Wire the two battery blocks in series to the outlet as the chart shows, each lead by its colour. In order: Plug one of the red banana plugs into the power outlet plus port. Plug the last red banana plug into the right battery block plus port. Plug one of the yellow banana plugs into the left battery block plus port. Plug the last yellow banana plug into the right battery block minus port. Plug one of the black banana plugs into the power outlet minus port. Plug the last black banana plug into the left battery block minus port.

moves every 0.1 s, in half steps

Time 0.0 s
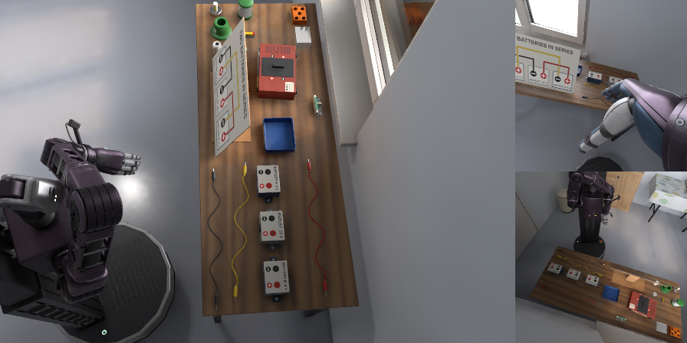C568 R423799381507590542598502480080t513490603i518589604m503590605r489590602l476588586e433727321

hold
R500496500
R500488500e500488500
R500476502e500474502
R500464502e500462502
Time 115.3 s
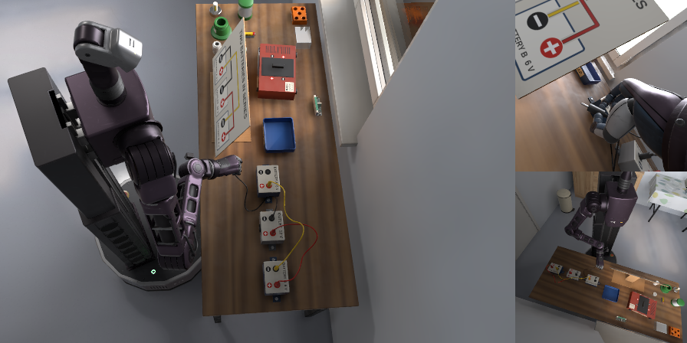C568 R506858397537593498579469553001t516527590i516545592m506537553r492535547l482534543e464816317

R542478506458474466500e523506517
R542478504458474466500e511506513
R542478504458474466500t501515492i503486491r500501499l500501500e517502511
R544478506458474466500t501514492
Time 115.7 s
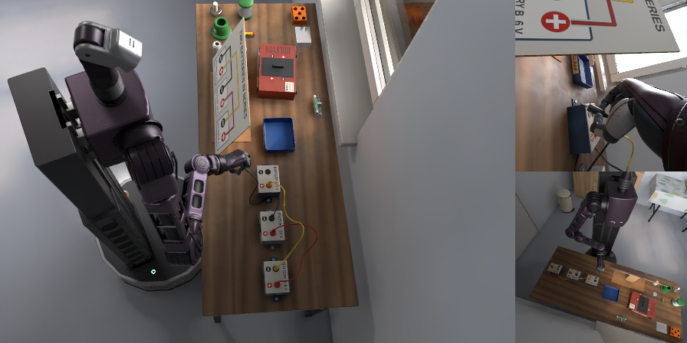C568 R513854397557580483563471572001t516527590i516545592m506537553r492535547l482534543e468817320

R544480504458474466500t501513493i503487492
R542482504458474466500l500501500
R542484502458474466500
R544492504462476470500
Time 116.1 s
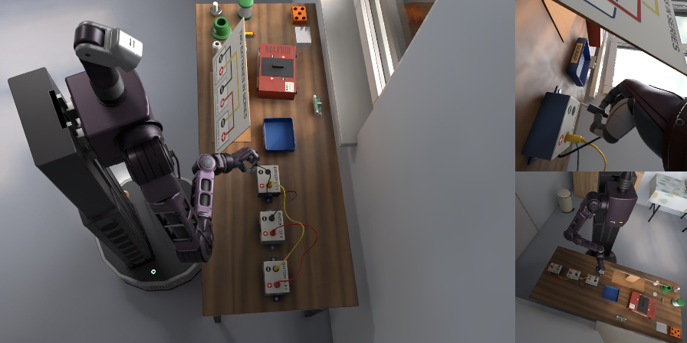C568 R523850397578558475542482589001t516527590i516545592m506537553r492536547l481535543e476815321

R544504502465480472500e542486504
R542514504473484479500
R536518504481488483500
R526516503487492489500
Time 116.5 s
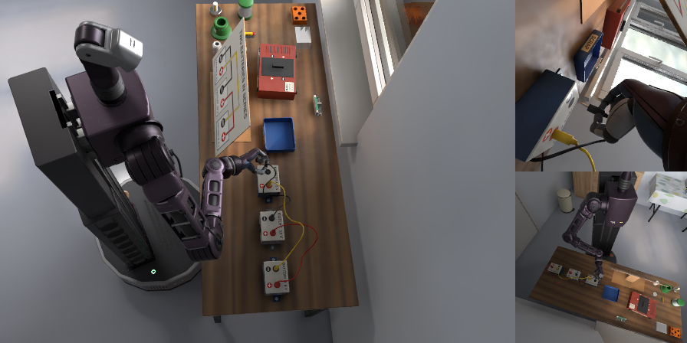C568 R533851398589538475529495596001t516527590i516545592m506537553r492536547l481535543e483813323

R516512503492494494500
R508506502496496498500
R502502500
hold
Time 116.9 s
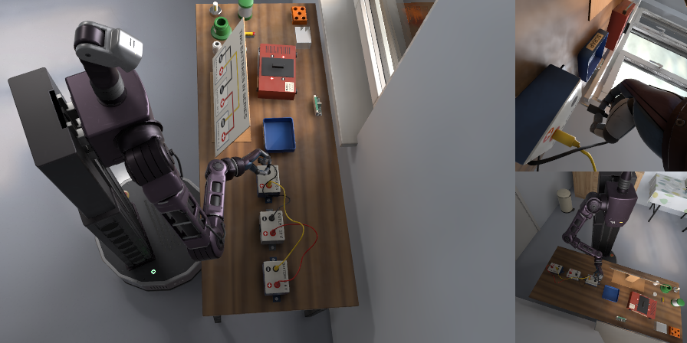C568 R534852398590535476526497596001t516527590i516545592m506537553r492536547l481535543e484813323

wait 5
R498500500
hold
hold
hold
R500504502
R502508502498500500500
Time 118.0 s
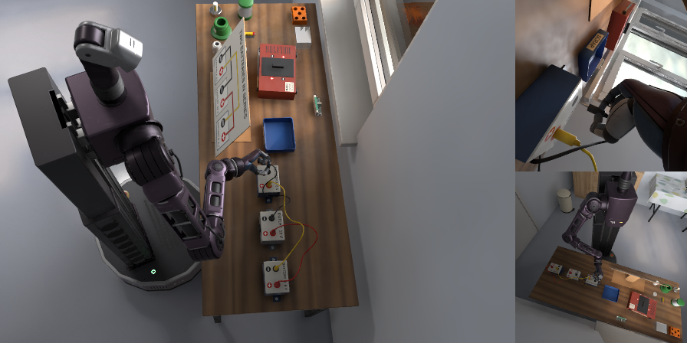C568 R534853398590536476526497596001t516527590i516545592m506537553r492536547l481535543e484813323

R502512504
R502516504498500498500
R500518502
R500518502
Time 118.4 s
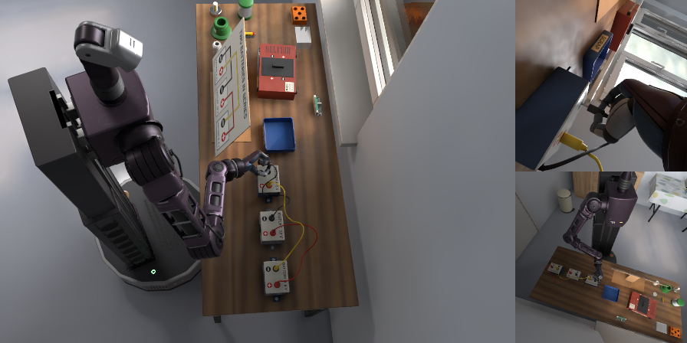C568 R534856398591534476526498596001t515527590i516545592m506537553r492536547l481535543e483814324

R500514502
R500514500t502516491i503485490
Rt503519489i504482487
Rt504521487i505480485
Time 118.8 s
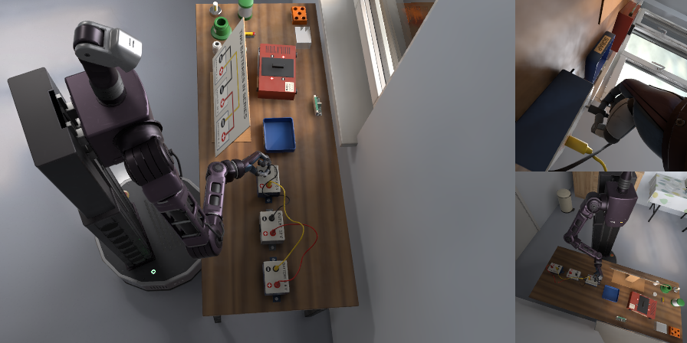C568 R535857398591534476526498596001t514528589i516545592m506537553r492536547l481535543e483814325

Rt504523484i505478482
Rt505525482i506477480
Rt505526480i506476478
Rt503515492i503486491
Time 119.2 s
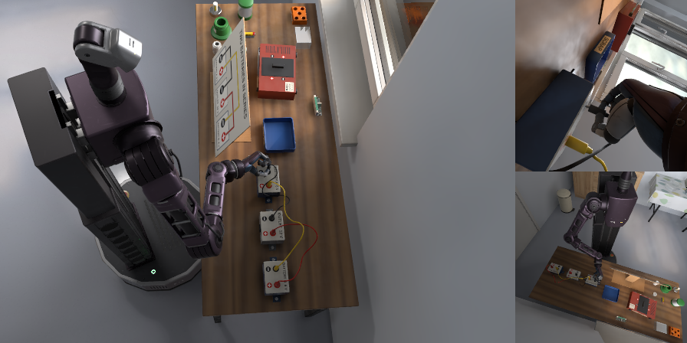C568 R535857398591534476526498596001t514528589i516545591m506537553r492536547l481535543e483814325

R500504500t500499500i500499500
R500502500t500497500i500501500
Rt500495500i500503499
R500500500t500493500i499509499m500499502r500500501l500500501
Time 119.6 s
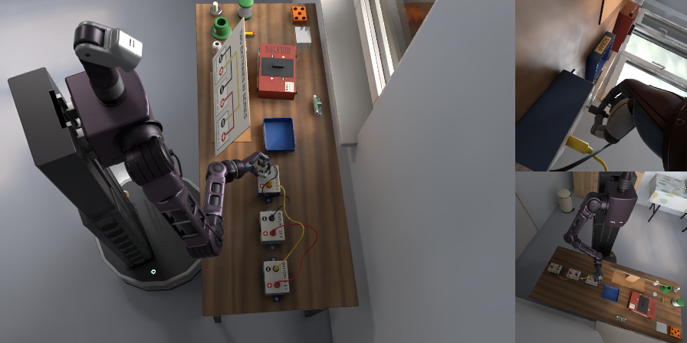C568 R535858398591535476526498596005t514525590i515548592m506537553r492536547l481535543e483814325

R498498500t500494500i499510499m500500505r500498505l501498504
R498492500t501500501i499506500m500499507r500499504l500499503
R498488500i500501500l501499504
R498482500m499500504r500500502l500499503
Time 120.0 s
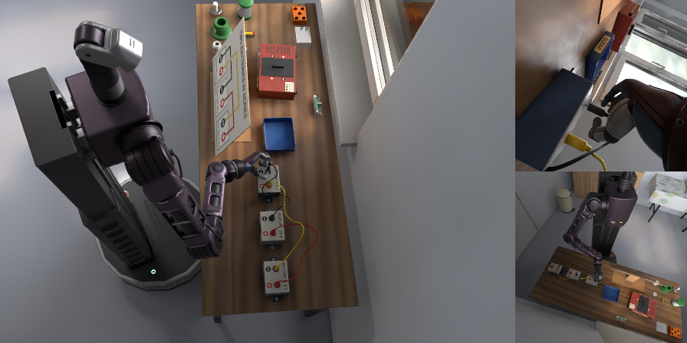C568 R534856398591535476526498596012t514522591i514556591m506536560r492535551l482534547e483814324

R498480500
R500484502t500501500m500500502r500500502l500499502
R500490502m500500501
R500496502r500500502
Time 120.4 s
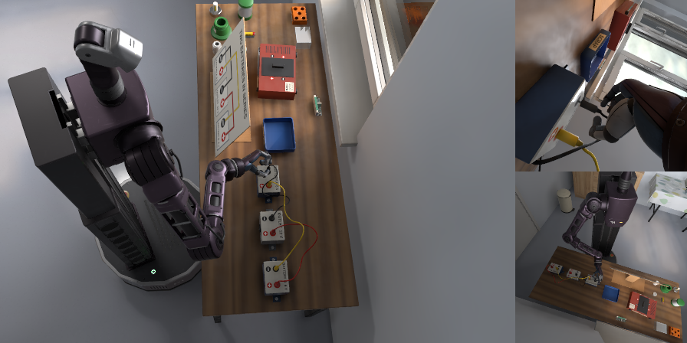C568 R534853397591535476527498596010t515523591i515556591m505536562r492534553l482532549e484813323

hold
Rr500500502
Rt500504500i500495500
hold
Rt500504500i500495500
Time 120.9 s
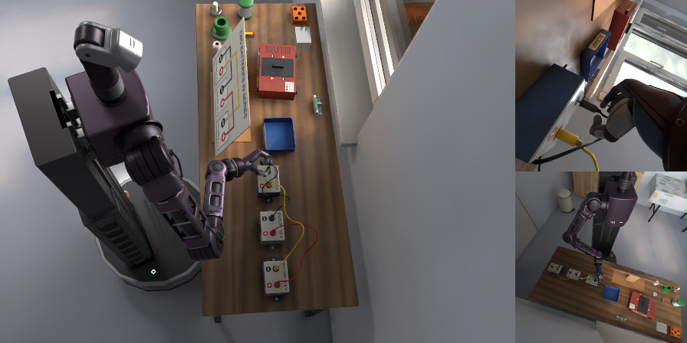C568 R534853397591535476526498596007t515525591i515553591m505536562r492534555l482532550e484813323

Ri501495500
Ri501495500r500499500
Rt500502500i501495500
Rt500497500i500495500
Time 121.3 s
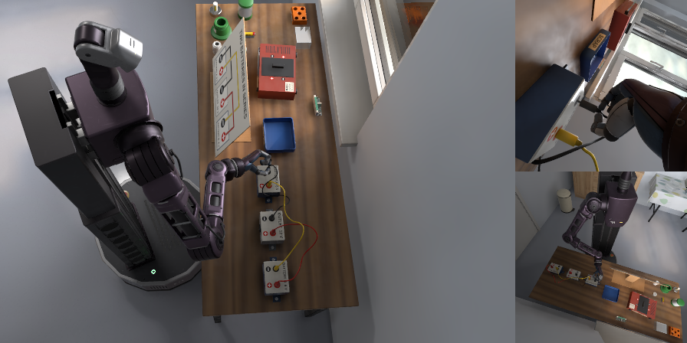C568 R534853397591535476526498596001t515529591i516547592m505536562r492534555l482532550e484813323

Rt500499500i500499500
Rt501505497i501496497m500500499r500500499
Rt501512494i502491494m500500498r500500498l501501498
Rt502517491i503486490m500500497r500500497
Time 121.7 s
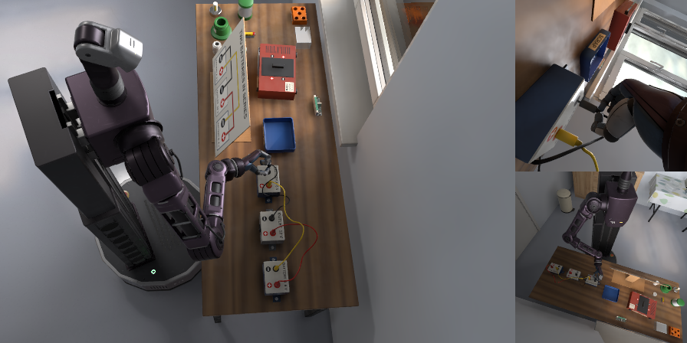C568 R534853398591535476526498596000t515529590i516545591m505536561r492533555l482532550e484813323

Rt502516491i503486490m500500497l501500498
Ri503486491m500500497r500500498l500500498
R498500502m500500497r500500498l500500498
Rt502515492r500500498l500500498
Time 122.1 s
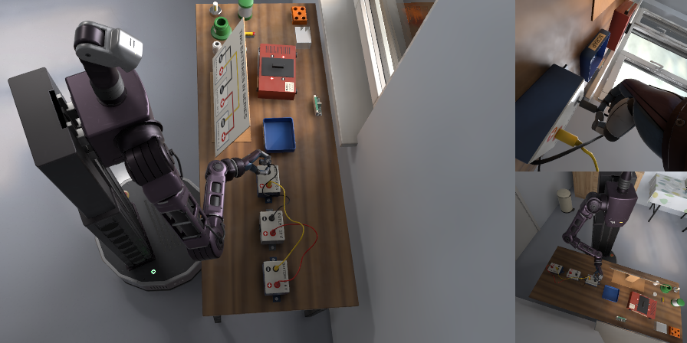C568 R534853398591535476526498596000t515531589i516544591m505536557r492533552l482533546e484813323

R498502502m500500497r500500498l500500498
R500502502t502516491r500500498
Ri503485490m500500498r500501498l500501498
Rm500501498
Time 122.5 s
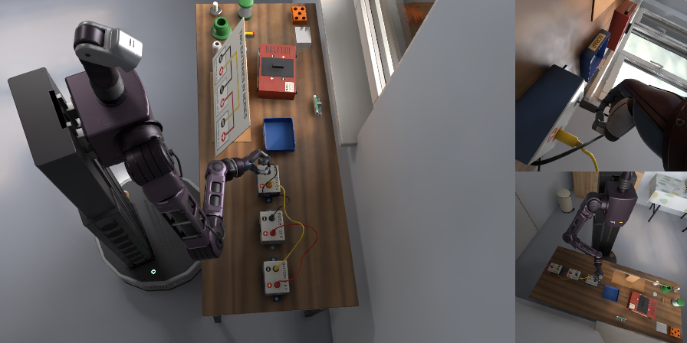C568 R534853398591535476526498596000t514532590i516544591m505536554r492534549l482533544e484813324

R500502504
Rm500501499r499501499l500501499
R500504502
R502508500
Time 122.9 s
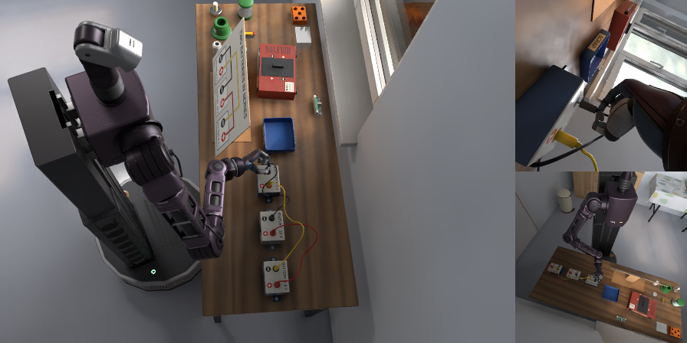C568 R534853398591535476526498596000t514532590i516544591m505538553r492535548l482535543e484813324

R500514500
R498522498r500501499
R498526496
R498526496
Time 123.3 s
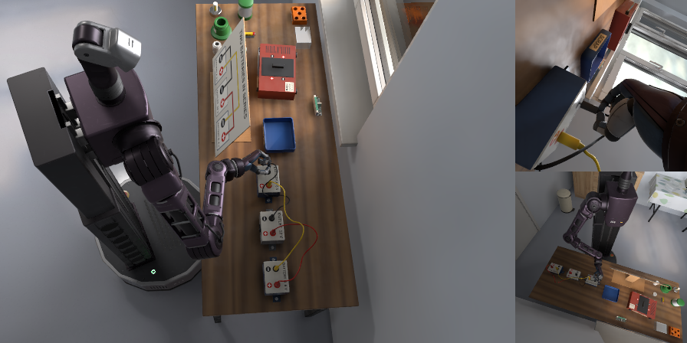C568 R534854398591534476526497596000t513532589i516544591m505538553r491536547l482535543e483814324

R498526496
hold
hold
R498510500
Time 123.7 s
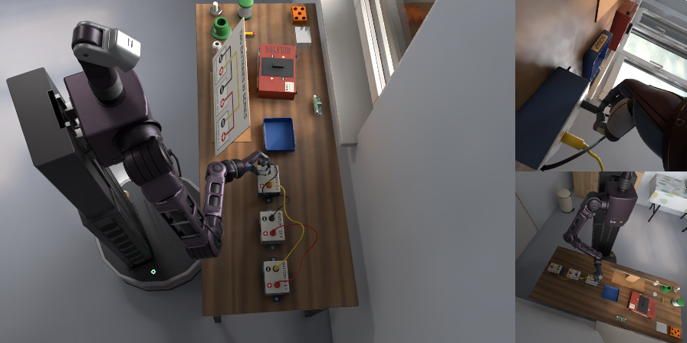C568 R534855398591534476526497596000t513532589i516544591m505538553r492536547l482535543e483814324

R498504500
R500500502
R500496502
R500496502
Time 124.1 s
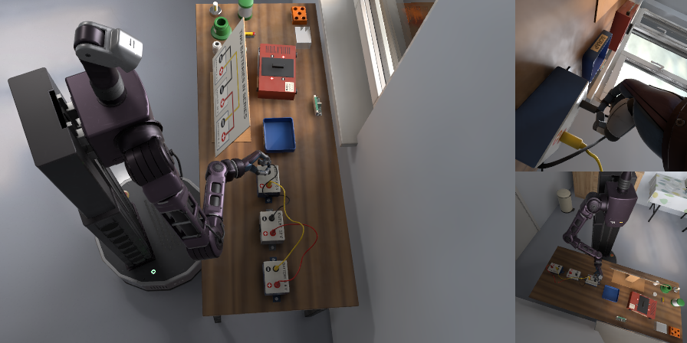C568 R534855398591535476526498596000t513532590i516544591m505538553r492536547l482535543e483814324

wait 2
R498500502t503513492i503488491m500500501r500500501l500500501
R498502502t501502498i500501497m500499504r500500503l501499503
Rt500488501i498516500m500499507r500498507l501498506
Rt499483502i497521501m500499508r500499505l500499504
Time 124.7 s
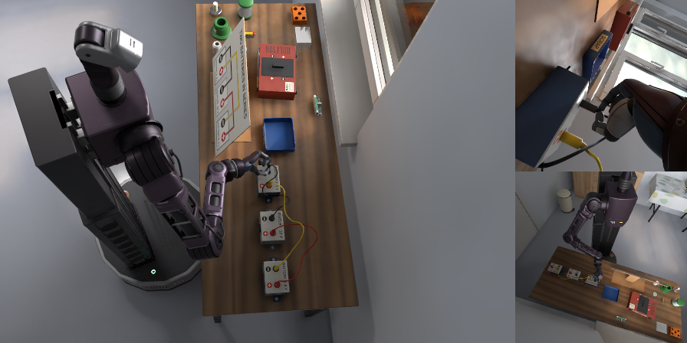C568 R534855398591534476527498596000t514531589i516546590m505537555r492535549l482534545e483814324

R492498502t499482501i498518501r500500502
R484494501t499490500r500500502l500500501
R466488494t500497499i500502500l501499502
R449480485r500499502
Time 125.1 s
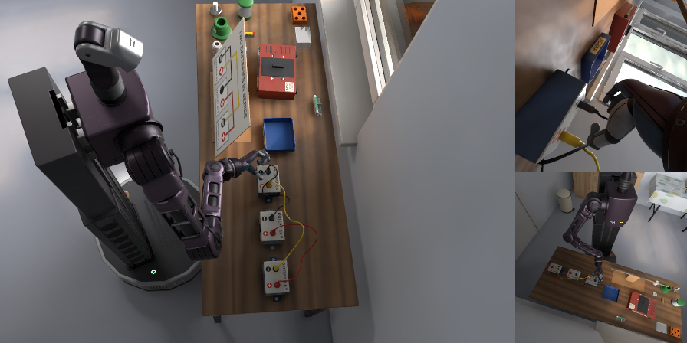C568 R531854397591535476526498596026t513512591i513566591m505536562r492534554l482533549e482814323

R434470470l500500501
R424462456
R427458450
R436460452
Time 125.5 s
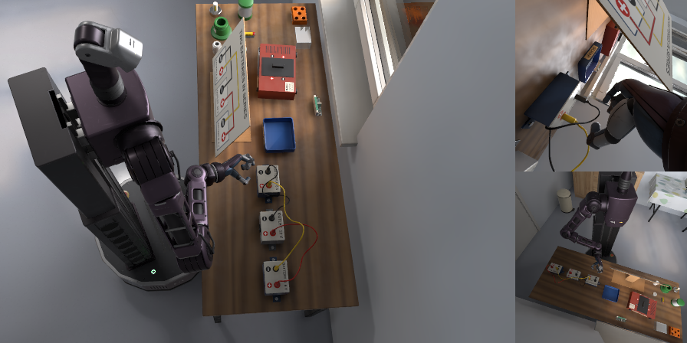C568 R519848391591535476526498596025t514513590i513565592m505536562r492534555l482533550e476811314

R454470463e464482460
R471480476e469488472
R487490489
R496496498
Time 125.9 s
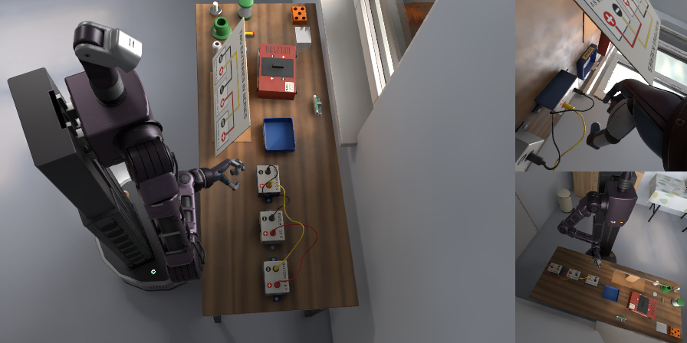C568 R510842384591535476526498596025t514513590i513565592m505536562r492534555l482533550e471808308

hold
hold
hold
hold
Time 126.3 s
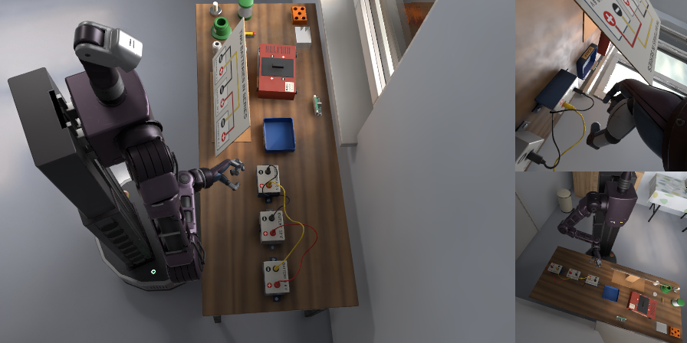C568 R510842384591535476526498596025t514513590i513565592m505536562r492534555l482533550e471808308

hold
hold
hold
hold
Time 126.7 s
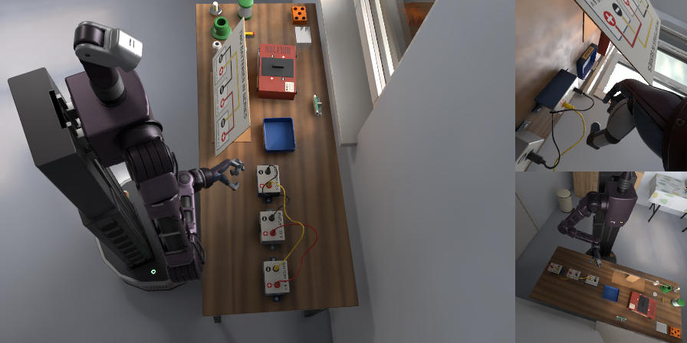C568 R510842384591535476526498596025t514513590i513565592m505536562r492534555l482533550e471808308

done
